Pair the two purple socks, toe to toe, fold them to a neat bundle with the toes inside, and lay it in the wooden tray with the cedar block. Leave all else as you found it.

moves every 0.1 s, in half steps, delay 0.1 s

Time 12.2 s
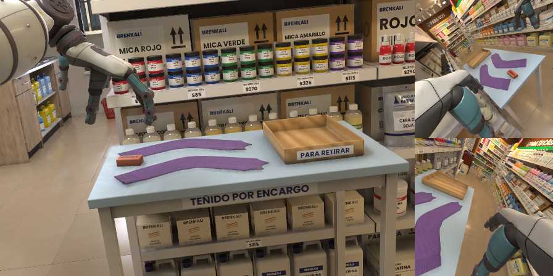C516 R446551487500600500597500477119t521486652i530630654m506630655e380515386 L394548602499600500403499523119t521513652i530370654m506370654e279553641

hold
B500498501
B501494505
B502489511
B504483517
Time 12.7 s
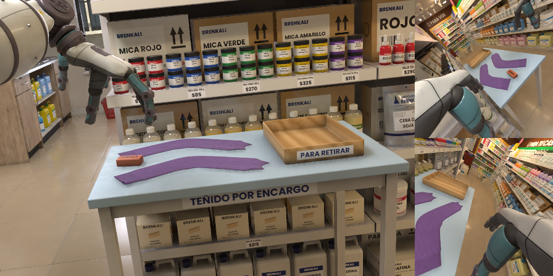C516 R446551488500600500598500478119t521486652i530630654m506630655e382515385 L393548602499600499402499521119t521513652i530370654m506370654e277553639

B505477522
B506472526
B506469529
B507466532
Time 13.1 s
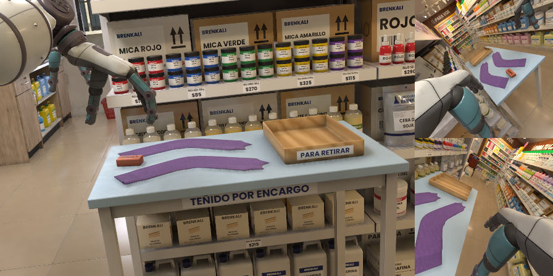C516 R447551488500600500599500484119t521486652i530630654m506630655e387515383 L386548598499600499401499515119t521513652i530370654m506370654e270553630

B507464534
B508463535
B508463534
B508465533
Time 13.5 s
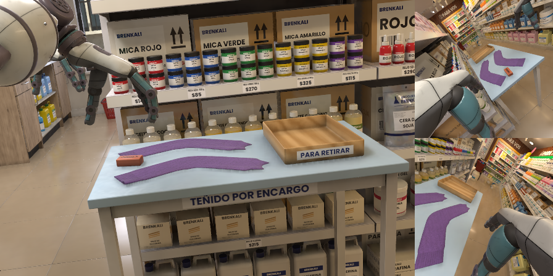C516 R447551489500600500600500495119t521486652i530630654m506630655e401515377 L375548592500600499400500504119t521513652i530370654m506370654e254553608

B507467532
B506470529
B505473525
B504478521
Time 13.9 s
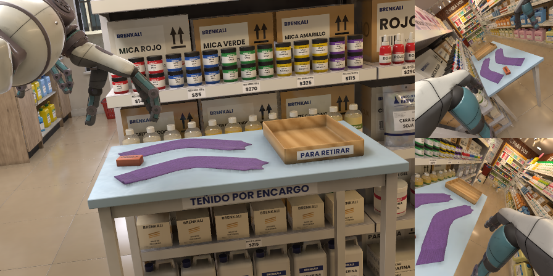C516 R447551489500600500600500503119t521486652i530630654m506630655e409515375 L367548586500600500400500496119t521513652i530370654m506370654e247553596

B503483516
B502489510
B501495505
hold
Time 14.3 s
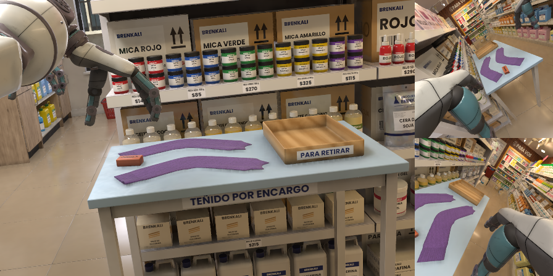C516 R447551490500600500600500507119t521486652i530630654m506630655e415515373 L363548583500600500400500492119t521513652i530370654m506370654e242553586

hold
hold
hold
hold
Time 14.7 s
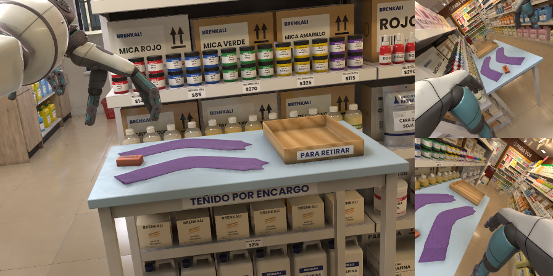C516 R447551490500600500600500507119t521486652i530630654m506630655e415515374 L363548584499600499400499492119t521513652i530370654m506370654e242553586

R502504485500494500500t500502501i500498501m500497500 L518502492500504500500t500498501i500502501m500503500
R502508471500488500500t500506501i500494501m500494500 L538506485500508500500t500494501i500506501m500506500
R505512450500478500500t500509501i500491501m500491500 L563510473500514500500t500491501i500509501m500509500
R506516432500470500500t500510501i500490500m500490500 L583510462500520500500t500490501i500510500m500510500
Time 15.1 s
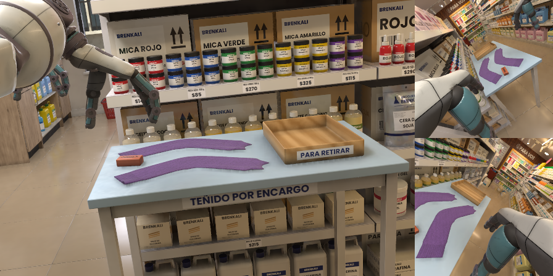C516 R447552486500600500599500513113t522491653i530624655m506626654e414515369 L368549582499600499400499496113t522509653i530376655m506374654e245552589

R509518418502466501500t500510500i500491500m500489500e458492391 L598512456500522500500t500490500i500509500m500511500
R508520415502466501500t500510500i500491500m500489500e451488388 L601512455500522500500t500490500i500509500m500511500
R507520414502464501500t500510500i500490500m500489500e446486392 L597514449499524497500t500490500i500510500m500511500
R507520414502464501500t500511500i500489500m500490500 L591514441499524497500t500489500i500511500m500510500
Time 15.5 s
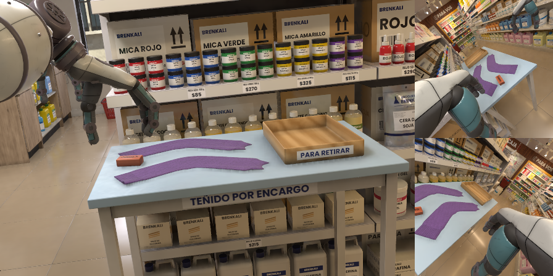C516 R449557468501600500592500540084t522505653i530610655m506610654e403513343 L391552571499600500401499514084t522495653i530390655m506390654e266542606

R507520414502464501500t500511500i500489500m500490500 L572516424499524497500t500489500i500511500m500511500
R507518414502464501500t500510500i500490500m500489500 L556512408499524497500t500490500i500510500m500511500
R507520414501464503500t500509500i500490500m500489500 L535514396498524499500t500491500i500510500m500511500e574474523
R508520413501464503500t500509500i500489500m500489500 L520512390498522499500t500491500i500511500m500511500e570488514
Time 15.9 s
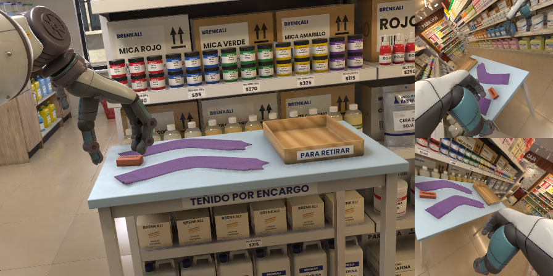C516 R451561450500600500578500563057t522518653i530596655m506596655e391510325 L404555553499600501405498531057t522482653i530404655m506404655e284532615

R507520414502464501500t500509500i500494500m500495500 L512512388497522498500t500491500i500506500m500505500e571508501
R507520414502464501500t500498500i500499500m500499500 L511512387497522498500t500498500i500505500m500504500e576528487
R508518415500464500500t500507499i500493499m500496499 L511510387498522499500t500497500e582552472
R511518415500464500500t500501500i500498500m500498500 L511510387498522499500i500503500
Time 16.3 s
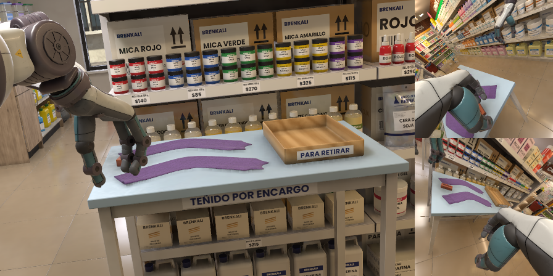C516 R452565432501600500559500581046t522524653i530589655m506590654e380505313 L407557530499600501411499546043t522475653i530412655m506411655e301537613

R508522415501464503500t500504500m500498500 L512512388498522499500t500490498i500506498m500504499
R508522415501464503500t500509499i500495499m500497500 L514512389498522499500t500498500i500499500m500501500
R506520419500466500500t500501500i500501500m500499500 L519512389498522499500i500498500m500499500
R507518426500468500500e478496483 L526514393498522499500
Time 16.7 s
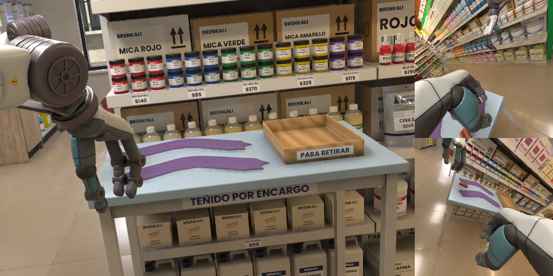C516 R454569415500600500536500593034t522531653i530585654m506587654e372504306 L410560507500600501420500559038t522471653i530413654m506413654e320551601

R505514441500474500500e488494489 L533512399498522499500m500499500
R504510461499482502500i500501500m500501500 L537512406498522499500
R502506480 L531510428500518500500
L525504452500512500500
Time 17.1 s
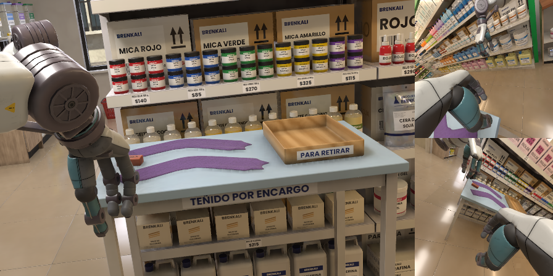C516 R455571406500600501523499597040t521528653i530588655m506588654e370504304 L417562489500600500429500570039t521472653i530412654m506412654e334559590

L513502477
L504502493498502499500
hold
hold
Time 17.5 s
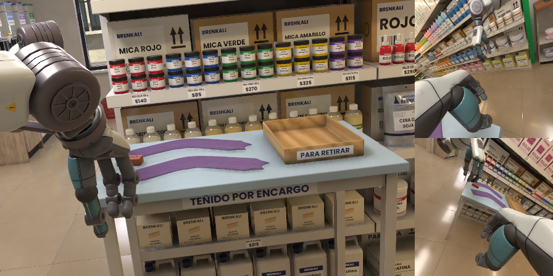C516 R455571406500600500523500597040t521528653i530588655m506588654e370504304 L419563484500600500432500573039t521472653i530412654m506412654e341561584

hold
R501500498500498500500
B501499502
B504496509
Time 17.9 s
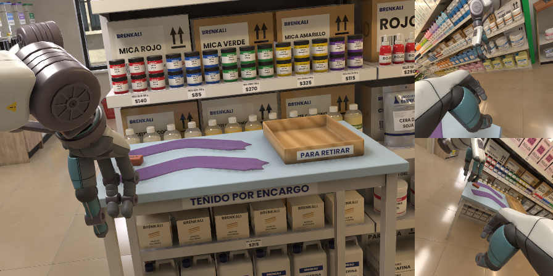C516 R455571406500600500522500597040t521528653i530588655m506588654e370504304 L419563484500600500432500573039t521472653i530412654m506412654e341561585

B508492518
B512487529
B516482538
B520478547
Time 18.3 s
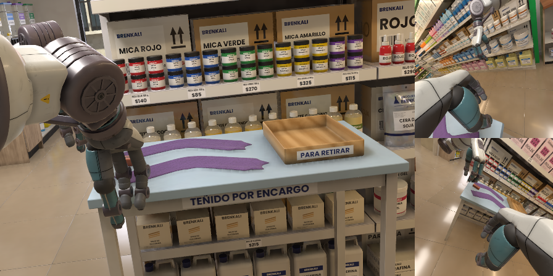C516 R463571414500600500515500599040t521528653i530588655m506588654e387504307 L421562490500600500426500567039t521472653i530412654m506412654e335561584

B524475555
B527472562
B530470568
B532468573
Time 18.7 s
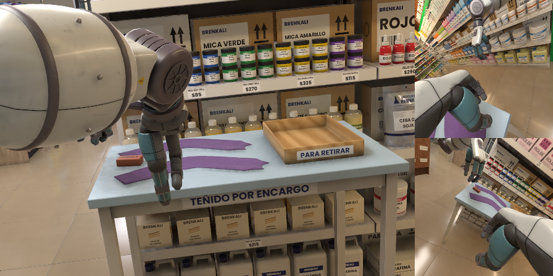C516 R477571432500600500500500600040t521528653i530588655m506588654e413504313 L424562500500600500417500556039t521472653i530412654m506412654e327561581

B534466578
B536464581
B537464582
B537464582
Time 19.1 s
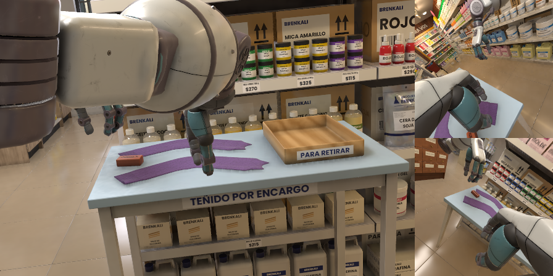C516 R493571463500600500477500597040t521528653i530588655m506588654e457504332 L426562518500600500406500535039t521472653i530412654m506412654e313561574

B536464581
B535465579
B533466576
B531468571
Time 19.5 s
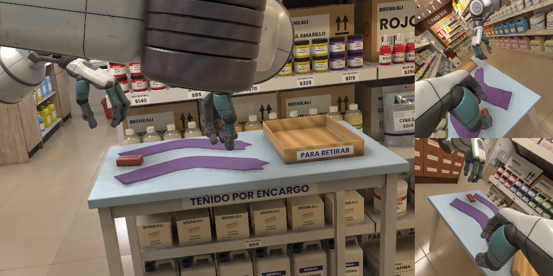C516 R502571498500600500455500589040t521528653i530588655m506588654e497504362 L425563535500600500401500512039t521472653i530412654m506412654e301561564

B529471566
B526474559
B522477552
B518480543
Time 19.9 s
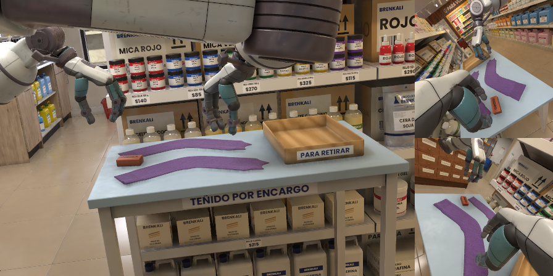C516 R504572526500600500439500579040t521528653i530588655m506588654e525504393 L420563549500600500400500494039t521472653i530412654m506412654e293561553

B514484534
B510489524
B506494515
hold
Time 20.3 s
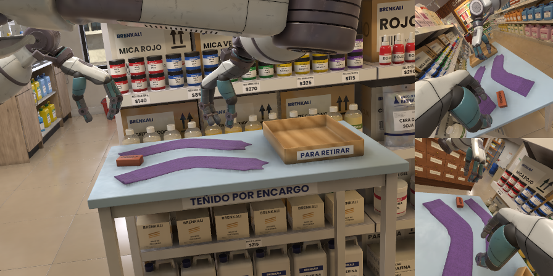C516 R502572540500600500432500573040t521528653i530588655m506588654e537504412 L417563555500600500401500484039t521472653i530412654m506412654e289561546

hold
hold
hold
hold
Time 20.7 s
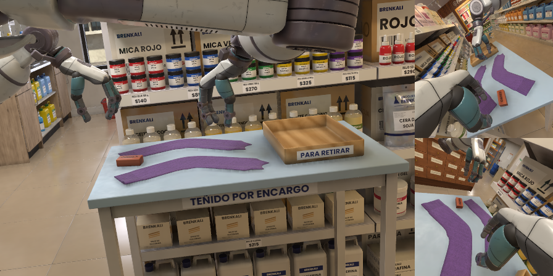C516 R501571541500600500432500573040t521528653i530588655m506588654e538504414 L416562555500600500401500484039t521472653i530412654m506412654e289561546

hold
hold
hold
hold
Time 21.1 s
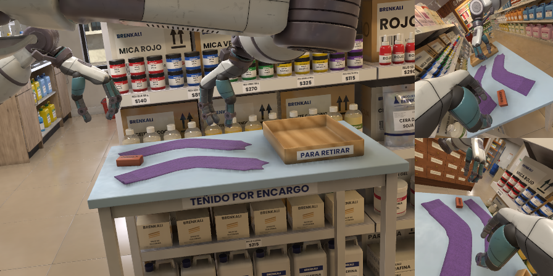C516 R501571541500600500432500573040t521528653i530588655m506588654e538504414 L416563555500600500401500484039t521472653i530412654m506412654e289561546

hold
R486500501500506500500i500501500m500501500 L497500510500496500500
R469498503500514500500t500496500i500504500m500504500 L492500523500490500500
R442496504500522500500t500492500i500508500m500508500 L484498537500484500500
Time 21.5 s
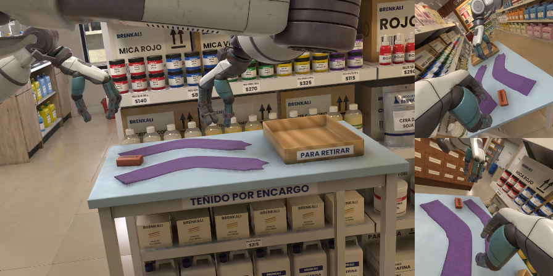C516 R500571541500600500434500575041t521527653i530589655m506589654e538504414 L416563557500600500402500482039t521472653i530412654m506412654e289560546

R425492506500530500500t500491500i500509500m500509500 L480498548500478500500
R414492507500534500500i500506500 L479498555500476500500
R411492507501536498500 L480498553500476500500
R409494507500538500500 L483498543500480500500
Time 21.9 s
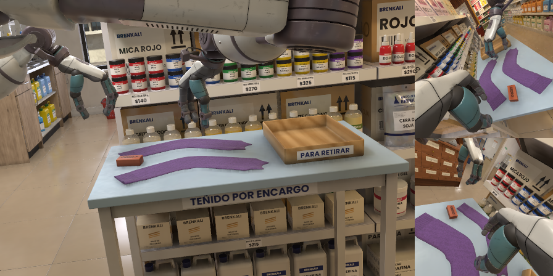C516 R484570542500600499452501588059t521519653i530598655m506598654e538504415 L411562566500600500406500467039t521472653i530412654m506412654e286559546

R408494508502538501500e496516537 L488498530500486500500
R408498508502538501500 L494500515
R410500509500538500500 L497500505502498501500
R411512507500538500500
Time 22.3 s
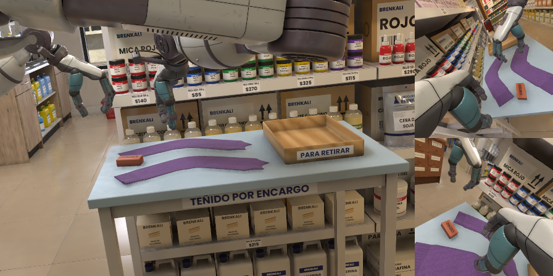C516 R465569544500600500478500597059t521518653i530598655m506599654e537508422 L409562572500600499409500459039t521472653i530412654m506412654e284559545

R411522507501536498500
R413534508501536498500e466562577
R418540507500534500500e461562577
R435538505500526500500
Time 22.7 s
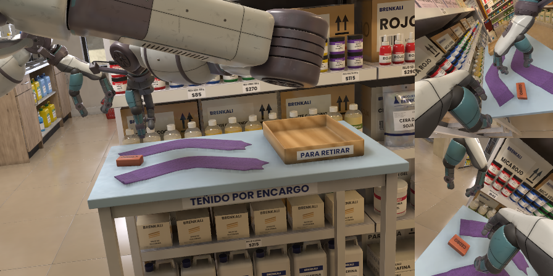C516 R445575546500600500507500600060t521518653i530598655m506599654e529522441 L409562572500600500409500459039t521472653i530412654m506412654e284558545

R455530502500518500500
R478514502
hold
hold
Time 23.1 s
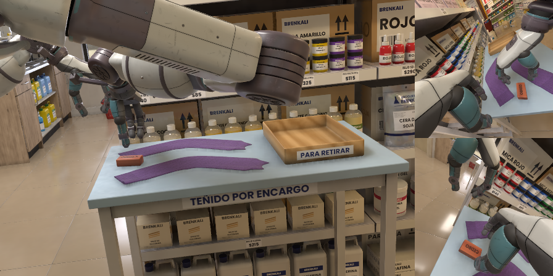C516 R439579546500600500515500599060t521518653i530598655m506599654e525528446 L409562572500600500409500459039t521472653i530412654m506412654e284558545

hold
R498510499
R498524499
R498538499
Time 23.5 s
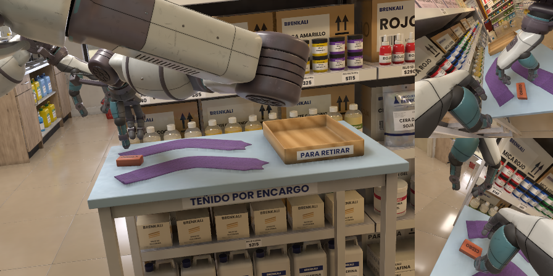C516 R438582546500600500515500599060t521518653i530598655m506599654e525529446 L409562572500600500409500459039t521472653i530412654m506412654e284558545

R499542497
R499540497
R499530497e497508498
R498516499e499500502
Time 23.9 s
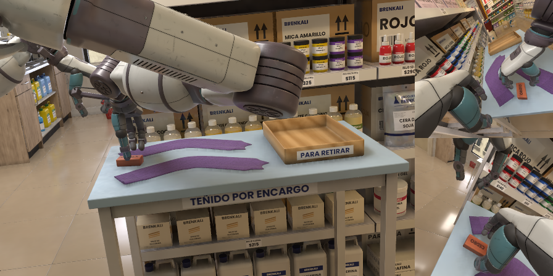C516 R438589545500600500515500599060t521518653i530598655m506599654e524533444 L409562572500600500409500459039t521472653i530412654m506412654e284558545

Re499498502
hold
hold
hold
R502504501
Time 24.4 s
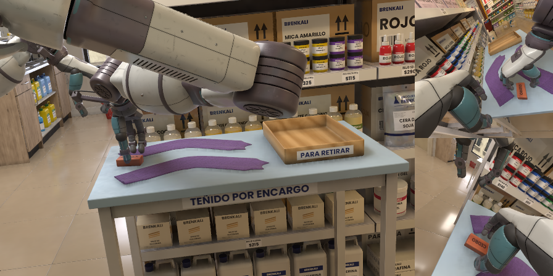C516 R438590545500600500515500599060t521518653i530598655m506599654e524533444 L409562572500600500409500459039t521472653i530412654m506412654e284558545

R502508501
R500512500
R500512500
R500512500
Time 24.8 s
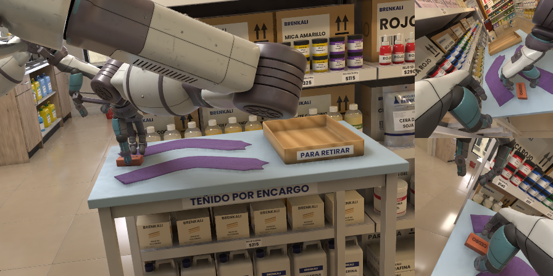C516 R438592545500600500515500599060t521518653i530598655m506599654e524533444 L409562572500600500409500459039t521472653i530412654m506412654e284558545

R500512500
R498512499
R500510500
R500510500
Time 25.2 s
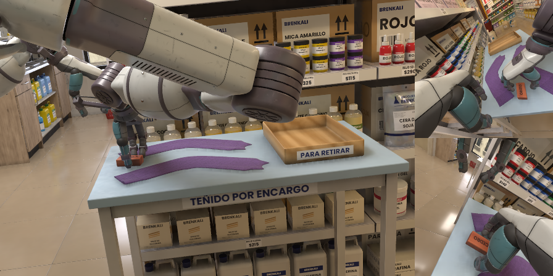C516 R438594545500600500515500599060t521518653i530598655m506599654e523535444 L409562572500600500409500459039t521472653i530412654m506412654e284558545

R500510500
R500512500
R500500500
hold
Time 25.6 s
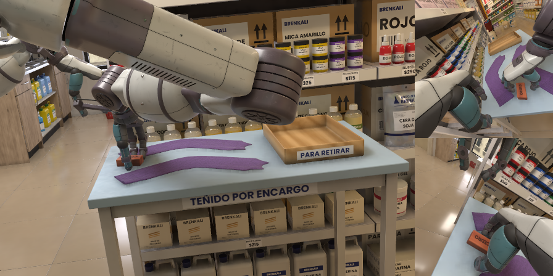C516 R438595545499600500515500599060t521518653i530598654m506598654e523535443 L409562572500600500409500459039t521472653i530412654m506412654e284558545

hold
hold
hold
hold
R501498498499498497500t500504500i500498500m500498500
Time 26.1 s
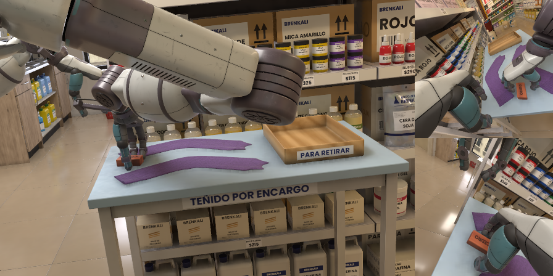C516 R438595545500600500515500599060t521518653i530598655m506598654e523536443 L409562572500600500409500459039t521472653i530412654m506412654e284558545

R501496498t500507500i500495500m500495500
Ri500495500
Rt500504500i500495500m500495500
Rt500504500i500495500m500495500
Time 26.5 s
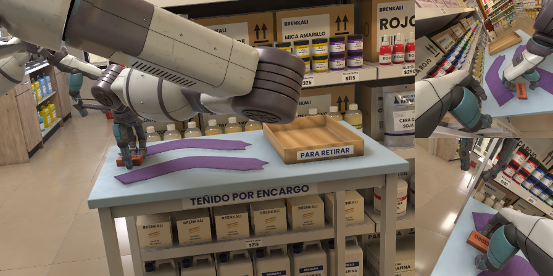C516 R438595545501600500514500599050t521524653i530594655m506594654e523535443 L409562572500600500409500459039t521472653i530412654m506412654e284558545

Ri500495500
Rt500504500i500495500m500496500
Rt500504500i500495500m500496500
Rt500504500i500495500m500496500
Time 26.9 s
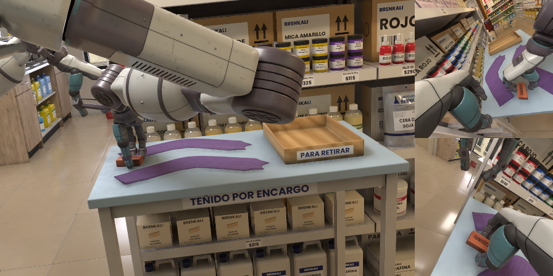C516 R438595545501600500514500599039t522528653i530587655m506588654e523535444 L409562572500600500409500459039t521472653i530412654m506412654e284558545

Rt500504500i500495500m500496500
Rt500504500i500495500m500496500
Rt500499500i500500499m500496500
Ri500501500m500499501
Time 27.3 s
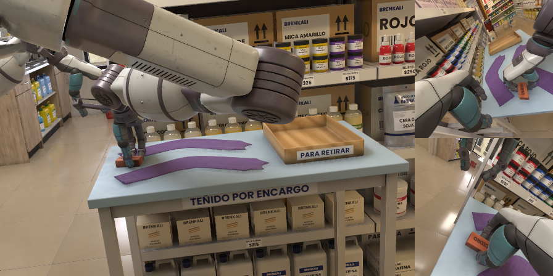C516 R438595545501600500514500599032t521530654i530583655m506583654e523535444 L409562572500600500409500459039t521472653i530412654m506412654e284558545

Rt500508499i500494499m500499500
Rt501517496i500489498m500497498
R500498500t502521495i500486497m500495498
R500484500m500495498
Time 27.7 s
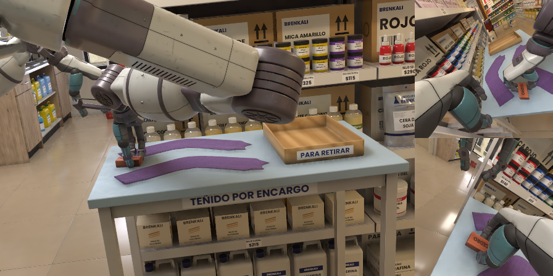C516 R438595545501600500514500599030t521532653i530582655m506583654e523535444 L409562572500600500409500459039t521472653i530412654m506412654e284558545

R500468500t502519495i499486496m500494498
R502446501
R500434500e510468515
R499438502
